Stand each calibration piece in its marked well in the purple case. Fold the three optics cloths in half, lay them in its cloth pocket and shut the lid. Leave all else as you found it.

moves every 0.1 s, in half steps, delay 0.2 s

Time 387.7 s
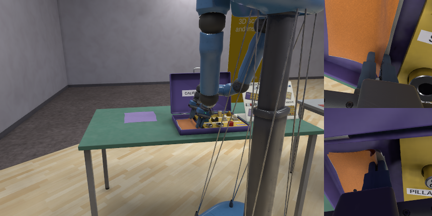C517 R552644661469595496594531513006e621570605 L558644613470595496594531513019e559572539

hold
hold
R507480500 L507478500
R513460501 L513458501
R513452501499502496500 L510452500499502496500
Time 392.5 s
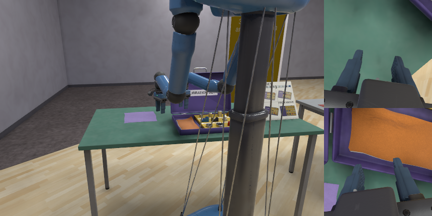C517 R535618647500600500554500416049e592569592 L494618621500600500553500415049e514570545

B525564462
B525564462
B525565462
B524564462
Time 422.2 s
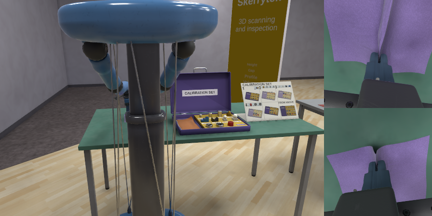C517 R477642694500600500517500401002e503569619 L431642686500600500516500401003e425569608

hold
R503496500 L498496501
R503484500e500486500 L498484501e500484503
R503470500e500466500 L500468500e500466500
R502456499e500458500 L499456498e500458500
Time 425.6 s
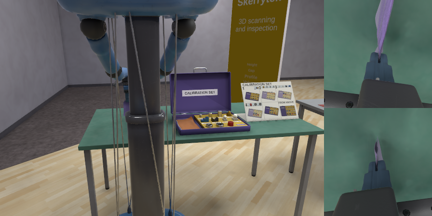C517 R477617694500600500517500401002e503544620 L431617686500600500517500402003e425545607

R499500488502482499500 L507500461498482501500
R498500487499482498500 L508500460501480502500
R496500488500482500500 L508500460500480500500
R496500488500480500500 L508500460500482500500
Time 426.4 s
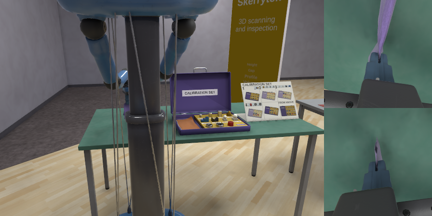C517 R476617689500600500543500410002e504550615 L434617670500600501543501410003e425560591

R495500486500480500500 L511500460499482498500
R494500487500482500500 L510500463500482500500
R494500487499482498500 L510500463500480500500
R492500486500482500500 L512500462500480500500
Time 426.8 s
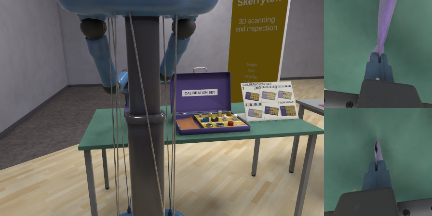C517 R475618687500600500556500417002e504552612 L436617661500600500555500417003e425565583

R492500486500482500500 L512502462500482500500
R493500483500480500500 L512500462498482501500
R491500484500480500500 L513500464498482501500
R491500484498482501500 L513500464500482500500
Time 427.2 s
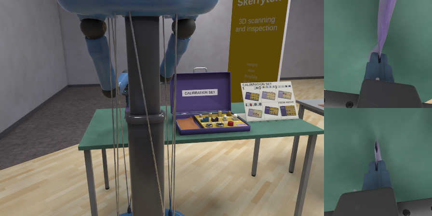C517 R473618684501600500567500426002e503554610 L439618653500600501567501426003e426569575

R492500486498482501500 L513500464499480498500
R491500484500482500500 L514502465499480498500
R491500484500482500500 L514502465500482500500
R490500483500482500500 L514500465500482500500
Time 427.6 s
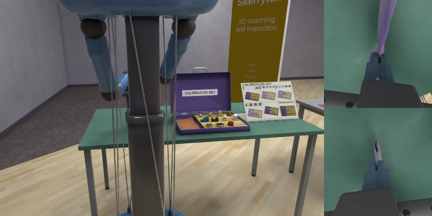C517 R471618680500600500577500436002e503556607 L442618645500600500578500437003e426572568

R487500482500480500500 L514500465500480500500
R489500481500480500500 L516500467500480500500
R490500483500482500500 L514500468500482500500
R488500484500484500500 L514500468499484498500
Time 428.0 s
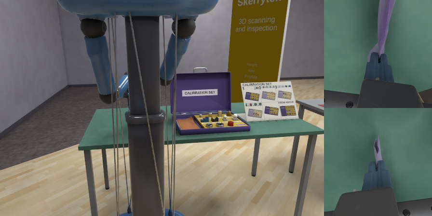C517 R469618676500600500586500448002e503558604 L445618637500600500586500449003e426574562

R490500485500484500500 L515500472499484498500
R492500486500486500500 L511500477500486500500
R496500491500490500500 L507500485500490500500
R498500497 L504500492
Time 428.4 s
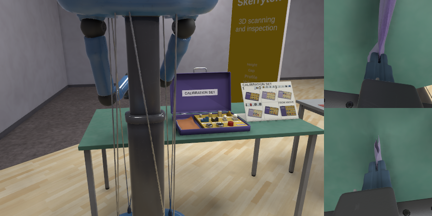C517 R466618673500600500592500460002e502560602 L448618631500600500592500460003e425575556

R499500498
hold
hold
hold
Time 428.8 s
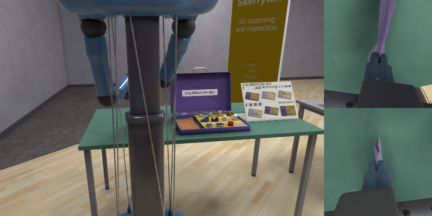C517 R466618672500600500593500463002e502560601 L449618629500600500593500463003e425576554

hold
B500499501
B498495505
B495488512
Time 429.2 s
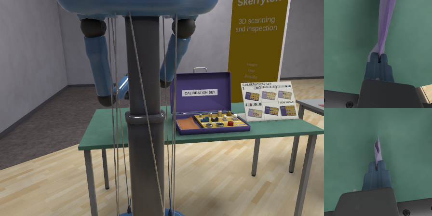C517 R466618672500600500593500463002e502560601 L449618629500600500593500463003e425576555

B493481520
B490474526
B488468532
B486463538
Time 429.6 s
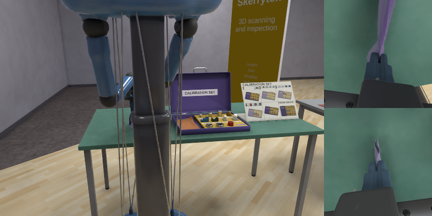C517 R465618670500600500594500467002e505560600 L450618627500600500595500468003e429576552

B485459542
B484455545
B484452548
B483451550
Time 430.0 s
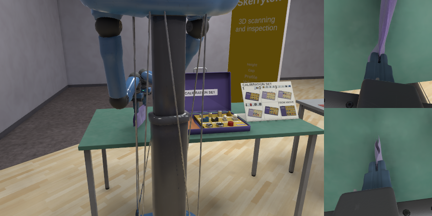C517 R466618664500600500598500478002e513560600 L456618619500600500598500479003e443576543

B483452549
B483452549
B484454547
B485457544
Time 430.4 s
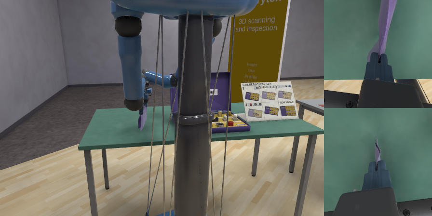C517 R468618657500600500600500494002e524560601 L465618611500600500600500494003e463576534

R498500501 B486462540
B488466535
B490472529
B491478523
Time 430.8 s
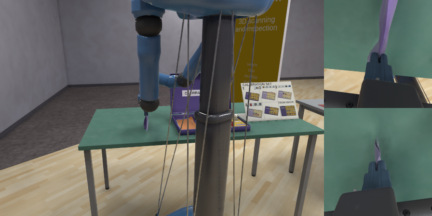C517 R470618652500600500600500507002e533560603 L474618606500600500600500508003e483576529

B493485516
B497491508
B499496502
B496494500
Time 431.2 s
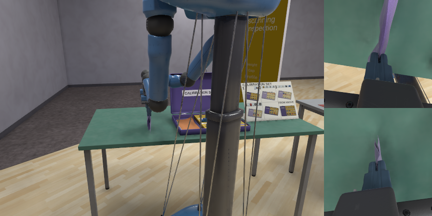C517 R472618649500600500599500513002e538560605 L478618604500600500599500514003e493576527

B492487500
B488478500
B484472500
B480466500
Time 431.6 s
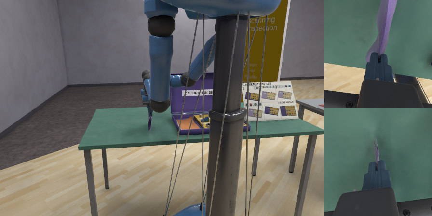C517 R475619650501600500599499513002e542560606 L481619604501600500599499514003e497576527

B477462499
B476459499
L499500498 B476459500
B476459501
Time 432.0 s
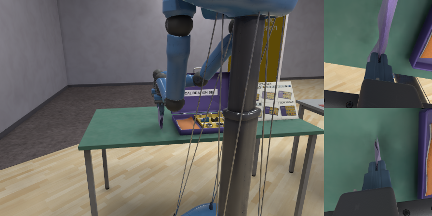C517 R495618652500600500599500513002e558560608 L501618607500600500599500514003e514576530

B477460500
B479462500
B481467500
B484472500
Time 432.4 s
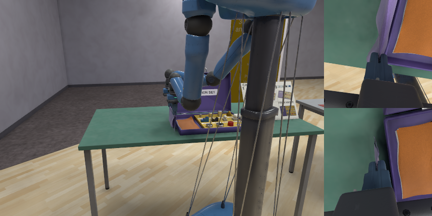C517 R515618655500600500599500513002e580560611 L521618609500600500599500514003e535576532

B488479500
B492486500
hold
hold
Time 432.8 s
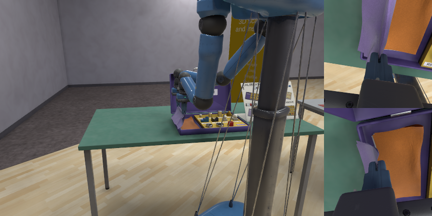C517 R529618657499600500599500513002e594560613 L535618611500600500599500514003e550576534

hold
hold
hold
hold
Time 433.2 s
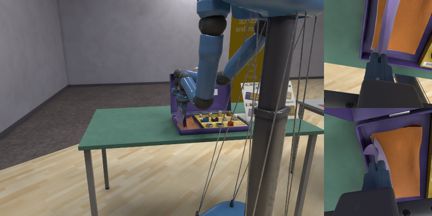C517 R528618657500600500599500513002e596560613 L534618611500600500599500514003e551576535

hold
hold
hold
hold
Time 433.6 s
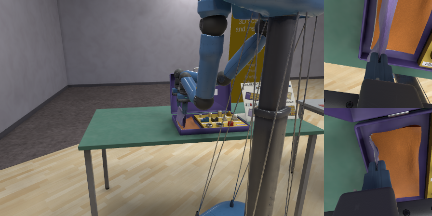C517 R529618657500600500599500513002e596560613 L535618611500600500599500514003e551576535

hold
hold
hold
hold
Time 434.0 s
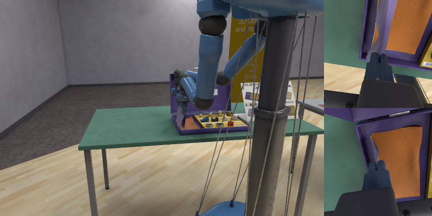C517 R529618657500600500599500513002e596560613 L535618611500600500599500514003e551576535

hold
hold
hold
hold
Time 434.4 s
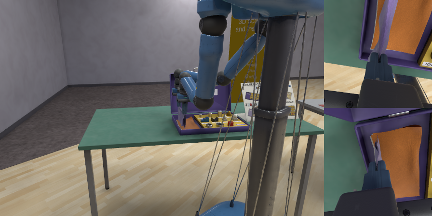C517 R529618657500600500599500513002e596560613 L535618611500600500599500514003e551576535

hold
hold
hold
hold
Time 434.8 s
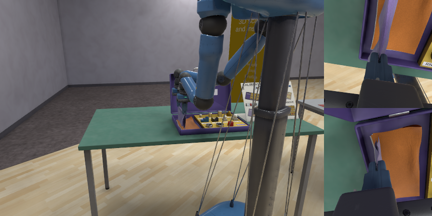C517 R529618657500600500599500513002e596560613 L535618611500600500599500514003e551576535

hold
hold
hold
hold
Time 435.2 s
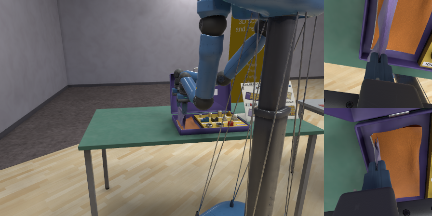C517 R529618657500600500599500513002e596560613 L535618611500600500599500514003e551576535

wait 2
R492496499 L492496499
R482494496 L482494496
R474490494 L475492496
R471490494 L469490495
R467492494 L467492494
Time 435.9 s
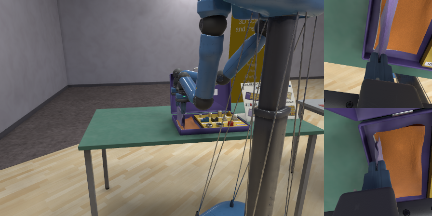C517 R526617657500600500599500513002e594559613 L532617611500600500599500514003e551576535

R467498494 L468498493
R467500494 L467500494
R467500494 L467502494
R468502496 L469504495
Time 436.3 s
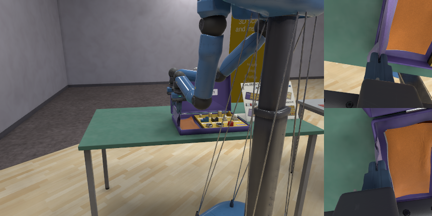C517 R519616655500600500599500513002e588555615 L525616610500600500599500514003e549575535

R470506496 L470506496
R480516497 L479516498
R490524497 L490524497
R504522499 L507522500
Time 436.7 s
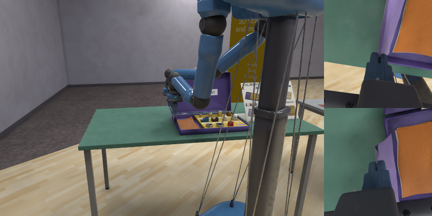C517 R512618655500600500599500513002e582548616 L518618609500600500599500514003e547575536

R517516503 L518518502
R528512505 L528514505
R532512504 L532510504
R532512504 L532510504
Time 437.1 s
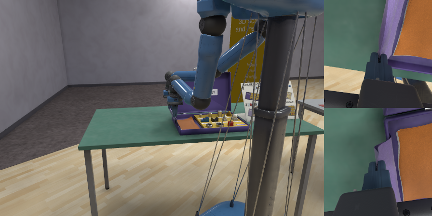C517 R514622655500600500599500513002e582548616 L520623609500600500599500514003e548575535

R532512504500500503500 L532512504500502503500
R531514505498500504500 L530514504499502506500
R530516504499500506500 L530514504499500506500
R528514505499500506500 L528514505499500506500
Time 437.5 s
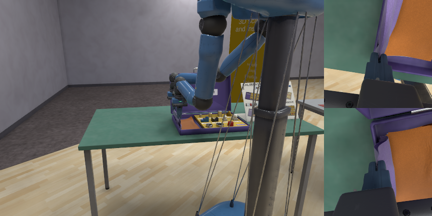C517 R521625656498600500599502513002e589555615 L527625610498600500599502513003e550576534

R525512504499500506500 L524512503501500504500
R520510503 L518510502500500503500
R516508501500500503500 L514506502500500503500
L508502501
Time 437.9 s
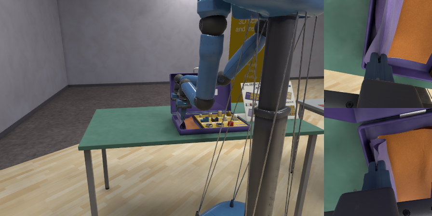C517 R527628657494600499599506513002e595560613 L533628611494600499599506513003e552576533

hold
hold
hold
hold
R508502501501500502500 L507502500500500503500
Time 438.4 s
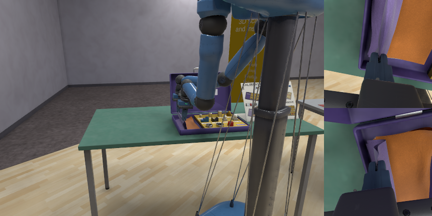C517 R528629657493600499599507513002e598562613 L534629611493600499599507513003e552576533

R516504501501498504500 L516504501499500506500
R521506502500498507500 L521506502499500506500
R527506503499500508500 L525508504497498507500
R528508505499500508500 L528508505499498508500
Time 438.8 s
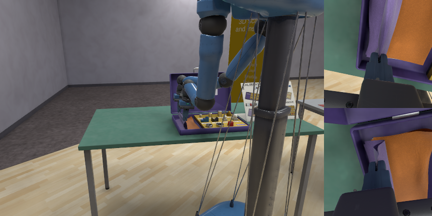C517 R530630657491600499599509514002e600563612 L536630611491600499599509513003e552576533

R526508506499500508500 L528508505499500508500
R525510504499500508500 L526510501499500508500
R524512503499500508500 L524510503500500507500
R526512501499500508500 L525512504500500507500
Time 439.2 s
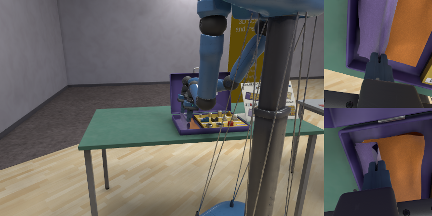C517 R536631658485599498598516513002e607567610 L542632612485599497598516514003e554576534

R525512504499500508500 L525512504499500508500
R525514504500500507500 L525512504499500508500
R524514503500500507500 L524514503499500508500
R522516504499500508500 L522516504500500507500
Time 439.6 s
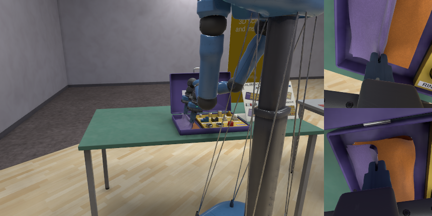C517 R542634659478598497597522513002e613570608 L548635613478598497597522514003e555576535

R522516504499500508500 L522516504499500506500
R524518503500500507500 L524516503499500506500
R522518504499500506500 L521516502499500506500
R518516502499500506500 L520516503499500506500
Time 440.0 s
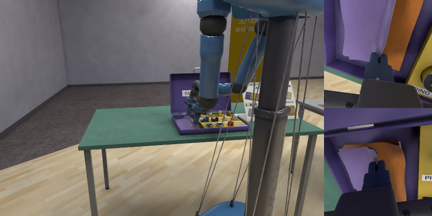C517 R547638659473596497595528513002e618572605 L553638614473596496595527513003e557575537

R518516502499500506500 L518516502499500506500
R514514502 L516514501
R511510502500500503500 L511508502500500503500
L506504501
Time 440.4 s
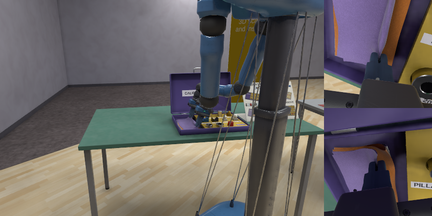C517 R551642660469595496594532513002e622573604 L557642614469595495594532513003e559575539

hold
hold
hold
R500500500500500500520 L499500498500500500520
hold
